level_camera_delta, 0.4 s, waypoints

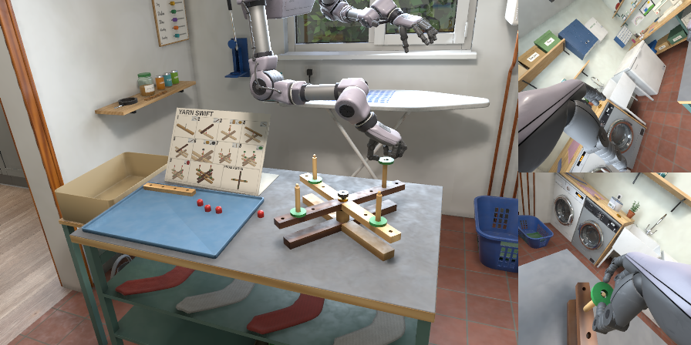R 350 511 1167, 5 100 8, 99 -3 -15, 22, tips 15 21 108, 23 72 109, 5 44 68, -12 41 60, -27 39 55. L 597 255 1677, 37 91 -21, -42 36 83, 96, tips 15 12 123, 26 -105 124, 5 -106 125, -16 -106 122, -40 -102 103. Base. Camera 691, -3 41 91, 100 7 0

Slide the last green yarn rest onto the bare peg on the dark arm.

R499500501502500500496t501503499i500498499m500500500r500500500l500500499 L500500500 B500500500
